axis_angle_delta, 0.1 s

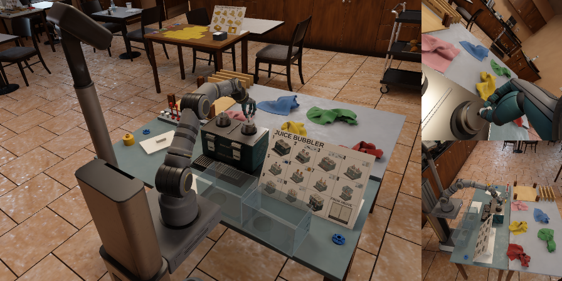R 663 88 261, 0 0 -100, 97 -25 0, 6, tips 13 27 105, 17 43 105, 4 48 106. Base. Camera -460 -610 1005, 64 54 -55, 61 -79 -7

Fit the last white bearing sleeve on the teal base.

position: 0.0 0.0 -1.1; rotation: 0.28 0.96 0.01 0.5; gripper: 0.0; thumb: 0.0 0.3 -0.1; index: 0.0 0.0 -0.1; middle: 0.0 -0.3 -0.1
base: 0.0 0.0 0.0
